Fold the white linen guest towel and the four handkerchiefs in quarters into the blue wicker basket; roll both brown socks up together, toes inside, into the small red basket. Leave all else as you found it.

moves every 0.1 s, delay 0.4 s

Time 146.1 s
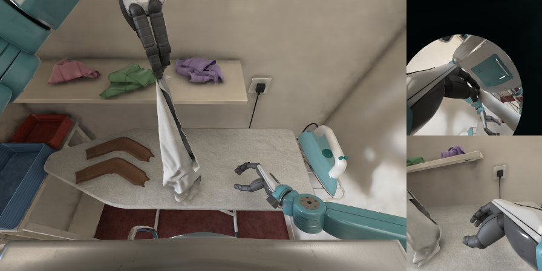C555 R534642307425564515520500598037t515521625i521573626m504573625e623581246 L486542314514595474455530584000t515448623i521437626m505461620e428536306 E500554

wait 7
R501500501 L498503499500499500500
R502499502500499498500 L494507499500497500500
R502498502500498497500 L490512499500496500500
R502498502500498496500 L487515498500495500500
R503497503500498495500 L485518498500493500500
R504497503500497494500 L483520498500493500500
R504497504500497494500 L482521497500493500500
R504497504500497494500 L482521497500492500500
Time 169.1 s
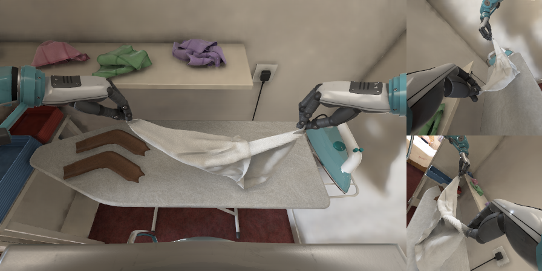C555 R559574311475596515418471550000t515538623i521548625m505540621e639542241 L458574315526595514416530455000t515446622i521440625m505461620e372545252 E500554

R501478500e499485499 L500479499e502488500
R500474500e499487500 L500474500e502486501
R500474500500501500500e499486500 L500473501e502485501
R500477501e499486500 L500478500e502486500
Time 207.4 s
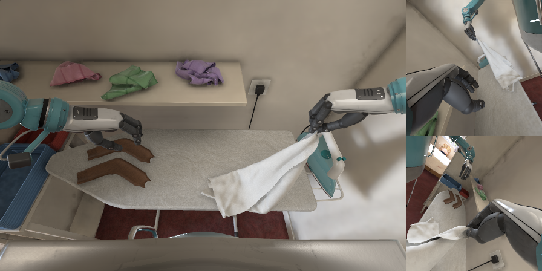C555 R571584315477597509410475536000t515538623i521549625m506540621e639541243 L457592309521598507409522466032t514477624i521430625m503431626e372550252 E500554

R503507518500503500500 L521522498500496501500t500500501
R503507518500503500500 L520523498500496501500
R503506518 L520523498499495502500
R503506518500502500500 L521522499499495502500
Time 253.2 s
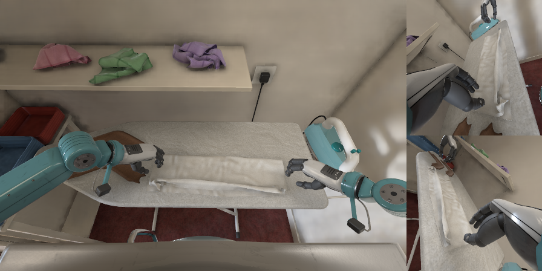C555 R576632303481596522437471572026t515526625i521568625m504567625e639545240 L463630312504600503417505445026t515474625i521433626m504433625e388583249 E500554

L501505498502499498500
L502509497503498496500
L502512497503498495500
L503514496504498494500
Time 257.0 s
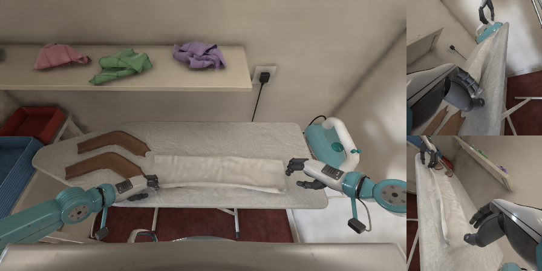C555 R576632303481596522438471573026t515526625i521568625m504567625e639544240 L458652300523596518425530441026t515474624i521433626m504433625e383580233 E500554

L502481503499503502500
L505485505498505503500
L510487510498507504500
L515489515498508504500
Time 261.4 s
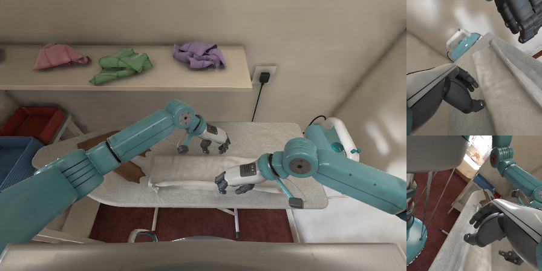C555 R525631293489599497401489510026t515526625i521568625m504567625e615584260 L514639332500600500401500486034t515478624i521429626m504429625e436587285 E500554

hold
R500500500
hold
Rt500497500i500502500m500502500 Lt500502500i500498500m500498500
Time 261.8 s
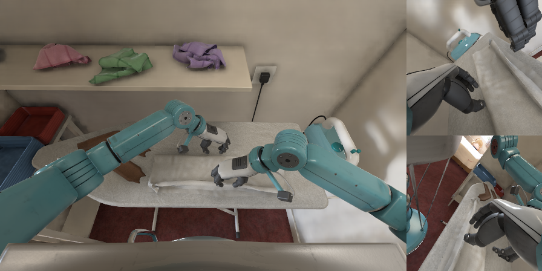C555 R523629298500600500401500515026t515526625i521568625m504567625e608590260 L514639332500600500401500486034t515478624i521429626m504429625e436588285 E500554

R498502500t500494500i500505500m500506500 L501500500
R495505501i500505500 L502501500
R493509501 L504502501
R491511501 L505504501
R490514501 L505505501
R490516501 L504507500500499500500
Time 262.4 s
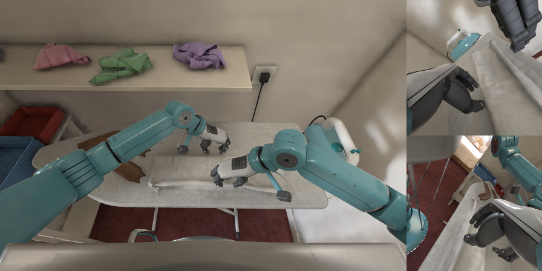C555 R523630298500600500401500515030t515524625i521569625m504569625e607590261 L514639332500600500401500486036t515479624i521428626m504427625e436588286 E500554

R492518501 L504508500
R493518501 L504508500
R495518501500500501500 L503509500
R497518500 L502511500
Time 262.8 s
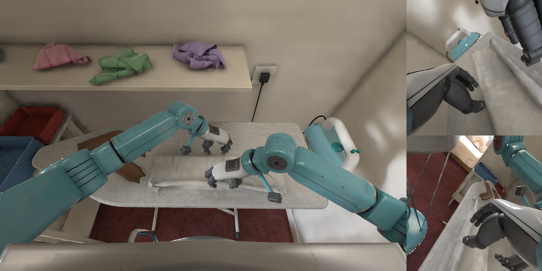C555 R519633299500600500401500515037t515521625i521573625m504573625e604593261 L516641333500600500401500486037t515479624i521427626m504427625e438588286 E500554

R498517500 L502511500
R499515500 L501510500
R499511500 L500509500
R500508500 L500506500
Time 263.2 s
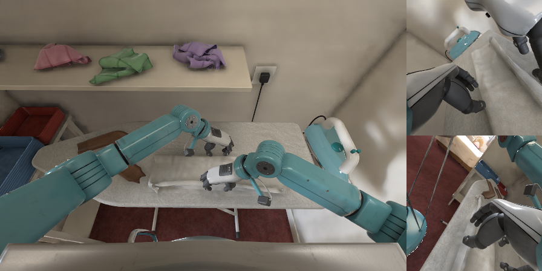C555 R516642299500600500401500515037t515521625i521573625m504573625e600595260 L518645333500600500401500485037t515479624i521427626m504427625e440588285 E500554

R500504500 L500503500
hold
hold
R500504500 L500504499
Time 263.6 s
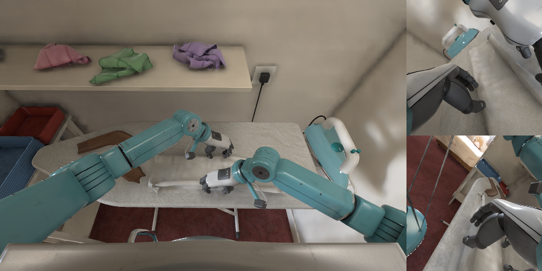C555 R515649299500600500401500515037t515521625i521573625m504573625e599597259 L518649333500600500401500485037t515479624i521427626m504427625e442589284 E500554

R500508500 L500508499
R500509500500500499500 L500509500
R500508501 L500508500501500499500
R500505501 L500505500
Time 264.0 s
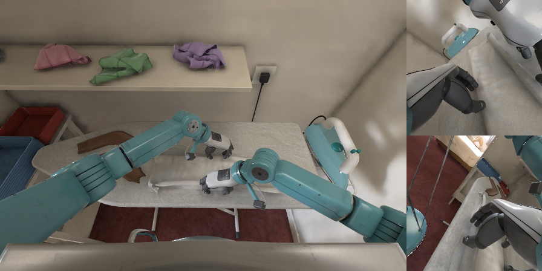C555 R515650299499600500401499515037t515521625i521573625m504573625e599597259 L518650333500600500401500485037t515479624i521427626m504427625e443589284 E500554

hold
hold
hold
R500501500 L500502500
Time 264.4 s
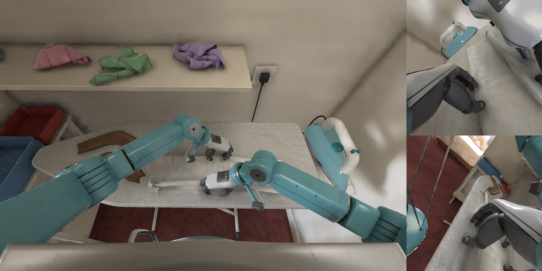C555 R515653299500600500401500515037t515521625i521573625m504573625e598597258 L518653332500600500401500485038t515479624i521427626m504427625e444590283 E500554

R500502500 L500503500
R500503500 L500504500
R500503500
R500503500500500500500
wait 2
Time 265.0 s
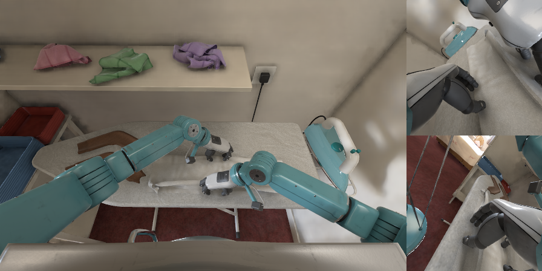C555 R515654300500600500401500515037t515521625i521573625m504573625e598598258 L518654333501600501401501485038t515480624i521427626m504427625e444591283 E500554

Rt500505499i500498500m500498500 Lt501497500i500503500m500503500
Rt500507500i500496500m500496500 Lt500495500i500505500m500505500
R501503500i500496500 L499503500m500505500
Ri500495500m500496500 Lt500494500i500506500m500505500
Rt500500499i500495500m500496500 Lt500495500i500506500m500505500
Ri500495500m500496500 Lt500495500i500506500m500505500
Ri500495500m500496500 L499504500t500494500i500507500m500505500
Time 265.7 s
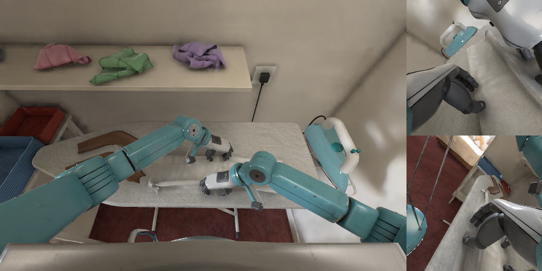C555 R515654300500600500401500515035t515522624i521571625m504571625e598598258 L518654333501600501401501485036t515480624i521429626m504429625e444590283 E500554

Ri500495500m500496500 Lt500494500i500507500m500505500
Ri500494500m500496500 Lt500493500i500508500m500506500
Ri500494499m500495500 Lt500493500i500504499m500506500
Ri500498499m500495500 Lt500493500m500506500
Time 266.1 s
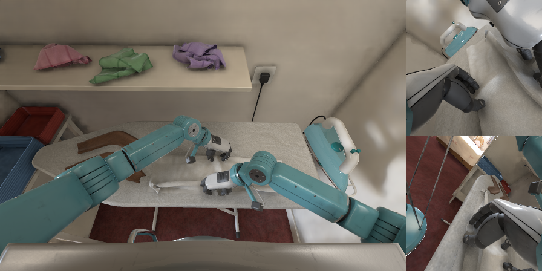C555 R515654300500600500401500515030t515522624i521566625m504567625e598598258 L518654333501600501401501485027t515476625i521434626m504435625e444590283 E500554

Rm500495500 Lt500493499m500506499
R502504500t500499501m500495500 L498504499t500492499m500506499
Rm500495500 Lt500495500m500506500
Ri500501500m500496500 L500503500t500498500m500505500
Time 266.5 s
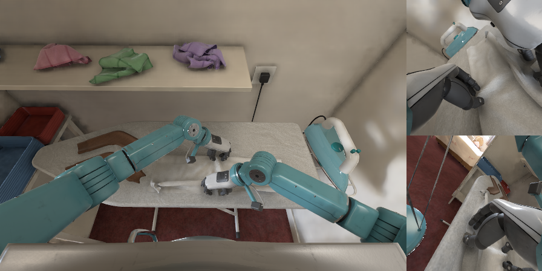C555 R515654300499600500401499515025t515522624i521563626m504563625e598598258 L519654333501600501401502485015t515470625i521438627m504442626e444590283 E500554

Rm500496500 Lm500505500
Rm500496500 Lt501485496i500509498m501504498
Ri500501500m500496500 Lt503474490i499516494m501506496
Rm500495500 Lt504466484i499521491m501508494
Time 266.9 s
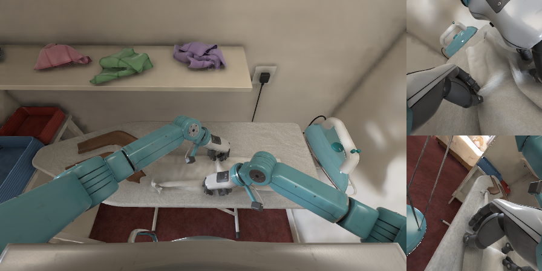C555 R515654300499600501401499515023t515522624i521562625m504558625e598598258 L518654333501600501401501485008t515466625i521439626m504448625e444590283 E500554

Rm500495500 Lt504468484m501509494
Ri500501500m500495500 L500503499t503471486
R502503499t501508499i500498500m500499500 L500503499i494512494
Rt502520495i499490497m501496497 Li493511495
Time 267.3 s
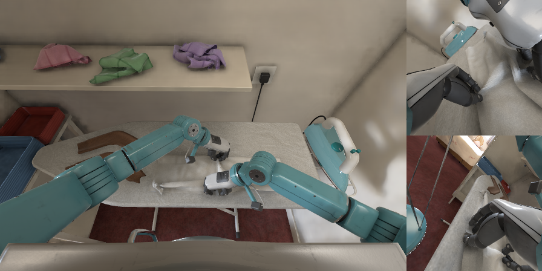C555 R515654300500600500401500515020t515523624i521563625m504553625e598598258 L518654333500600501401501485001t515463625i521443625m504452625e444590283 E500554

Rt503531490i499483494m501493495 L500504499i494512494
R500503500t503530489i499482493m501491495 Li497514493m497510495
R500502501
R500503500m500492497
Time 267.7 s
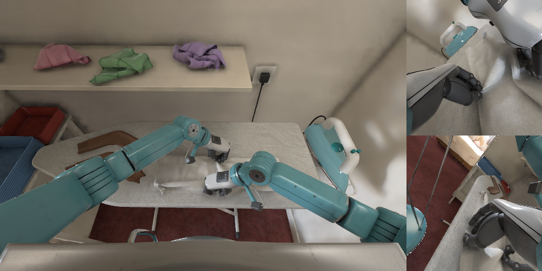C555 R515654300500600500401500515017t515523624i521563625m504548625e598598258 L518654333501600501401501485000t518458624i526448623m508451625e444591283 E500554

Rt502520491i499489495m499491496
Rt501521491i499488495m499491496
Rm499491496
Rt502522490i500487495
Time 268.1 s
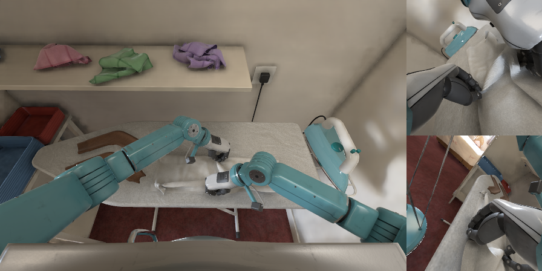C555 R515654300500600500401500515000t517539621i521553622m506546623e598598258 L518654333501600501401501485000t516458623i523447624m506451625e444591283 E500554

Rt503523490
Ri501487494
Ri501487494
L499503500
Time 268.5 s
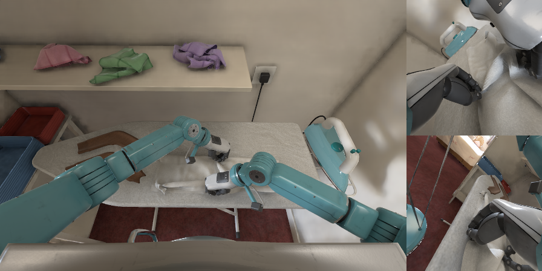C555 R515655300500600501401500515000t516539622i519553622m504544623e598598258 L518654333501600501401501485000t516458623i522447624m506451625e444591283 E500554

Ri500486494
hold
hold
Rt502524489 L499504500
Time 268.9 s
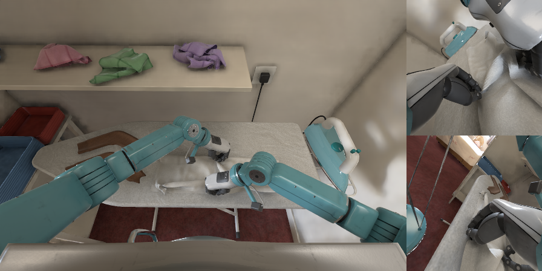C555 R515654300500600501401500515000t517539622i520552623m505544624e598598258 L518654333501600501401501485000t516458623i522447624m506451625e444591283 E500554

hold
hold
R501501499 L499501500
R501498499t502525489 L499499500
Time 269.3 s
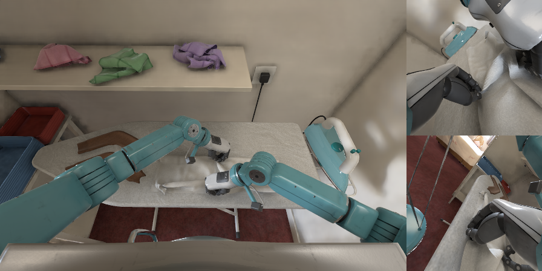C555 R515654300500600501401500515000t517538622i520552623m505544624e598598258 L518654333501600501401501485000t516458623i522447624m506451625e444591283 E500554

R501494499i499486493 L500494500
R501489500 L500489500
R500486500i500485493 L500486499
R500484500 L500484499
R500484500 L500483500500500501500
R501484500i502483492 L499484500
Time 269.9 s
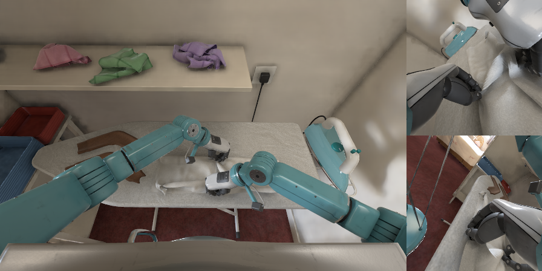C555 R515653299500600500401500515000t517539623i520552624m505544624e598597258 L518653332501600501401501485000t516458623i522447624m506451625e443590283 E500554

R500483500 L500484499
R500483500 L500484499499501500500
R500484500t501523489 L500484499
R500484499499500500500 L500484500
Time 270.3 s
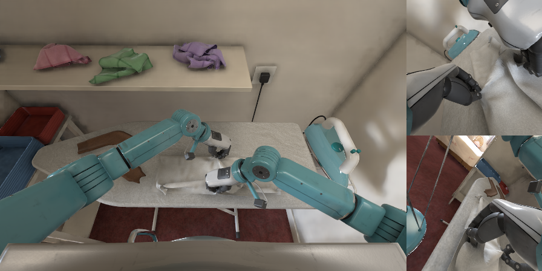C555 R515647299500600500401500515000t518540622i518554624m505544624e599596259 L518646332500600501401500485000t516458623i522447624m506451625e441589284 E500554

R500485499 L500485500
R501488500 L500488499
R500491500 L500491499
R500493500 L500493500
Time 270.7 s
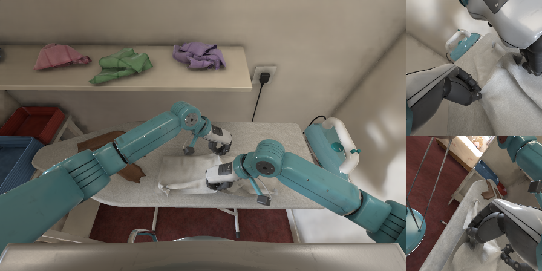C555 R515639299500600500401500515000t518541622i519554625m505544624e600595261 L518639332500600500401500486000t516458623i522447624m506451625e439588286 E500554

hold
R500499500
hold
hold
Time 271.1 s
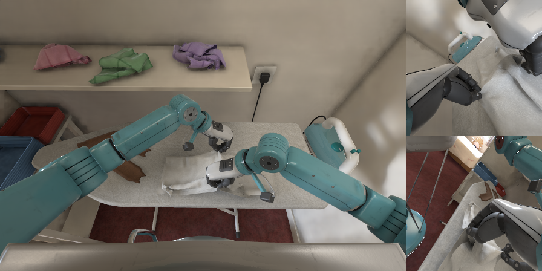C555 R516634299500600500401500515000t518541622i519554625m505544624e601594262 L518634331500600500401500486000t516458623i522447624m506451625e438587287 E500554

R500496500 L500497500
R500492500 L500492499500499500500
R500488500 L500487499
R500484499 L500484499
R500480499 L499480498500499500500
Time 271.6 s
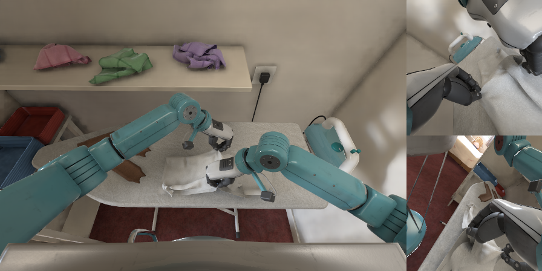C555 R516633299500600500401500515000t518541622i519554625m505544624e601593263 L518633331500600500401500486000t516458623i522447624m506451625e438586287 E500554

R500478499 L499478497
R499477498 L500477498500499500500
R499476498 L500476498
R500476499 L500476498500499500500
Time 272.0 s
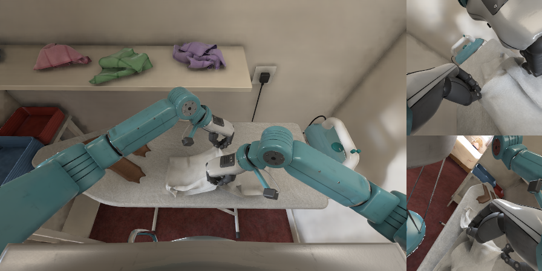C555 R516628299500600500401500515000t518541622i519554625m505544624e601592264 L518628331500600500401500485000t516458623i522447624m506451625e437585288 E500554

R500477499 L500477498
R500477499 L500477498500499500500
R500477499 L499477498499498500500
R500476498500499500500 L498475499499497500500
